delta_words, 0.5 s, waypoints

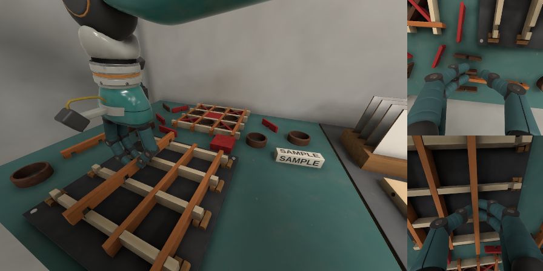R -133 186 225, -8 100 4, -91 -9 40, 3, tips 0 -10 145, 12 10 146, -12 10 146. L -217 139 416, 2 100 7, -40 7 -91, 20, tips 0 19 145, 12 -18 147, -12 -18 147. Base. Head 10 30. Camera 1059, 0 50 87, 100 0 0

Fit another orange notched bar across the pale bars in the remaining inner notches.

R down 11 close 3t500531480i500474486m500475486 L right 0 open 1t500500499i500500500m500500500 B500500500
